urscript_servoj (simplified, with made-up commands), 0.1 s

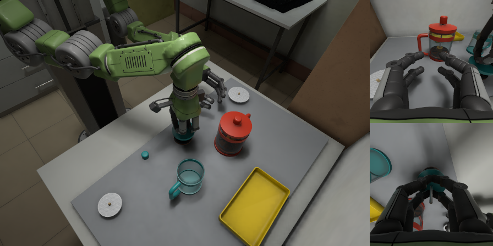R joints -22 26 56 31 61 -149 -74, 581 5 77, 1 0 -100, -92 38 -1, 0, tips 19 -4 145, 18 6 145, -18 3 145, -18 -7 145. L joints 1 -45 59 90 36 -36 73, 580 152 85, 95 -21 -24, -21 -98 0, 30, tips 18 23 147, 18 -23 147, -18 -23 147, -18 23 147. Torso joints 692. Base. Camera 825 -265 600, -39 44 -81, 71 70 4
right: servoj([-0.3852, 0.4500, 0.9845, 0.5476, 1.0655, -2.6063, -1.2935])
right: rq_move(255)
right: set_thumb([0.019, -0.004, 0.145])
right: set_index([0.018, 0.006, 0.145])
right: set_middle([-0.018, 0.003, 0.145])
right: set_ring([-0.018, -0.007, 0.145])
left: servoj([0.0229, -0.7803, 1.0242, 1.5779, 0.6224, -0.6314, 1.2779])
left: rq_move(195)
left: set_thumb([0.018, 0.023, 0.147])
left: set_index([0.018, -0.023, 0.147])
left: set_middle([-0.018, -0.023, 0.147])
left: set_ring([-0.018, 0.023, 0.147])
set_torso([0.692])
set_base([0.000, 0.000, 0.0000])

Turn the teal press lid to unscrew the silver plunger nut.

right: servoj([-0.3825, 0.4484, 0.9648, 0.5520, 1.0552, -2.5881, -1.8243])
right: set_thumb([0.019, -0.004, 0.147])
right: set_index([0.018, 0.005, 0.147])
right: set_middle([-0.018, 0.004, 0.147])
right: set_ring([-0.018, -0.005, 0.147])
left: servoj([0.0229, -0.7726, 1.0199, 1.5799, 0.6195, -0.6384, 1.2856])
set_torso([0.691])
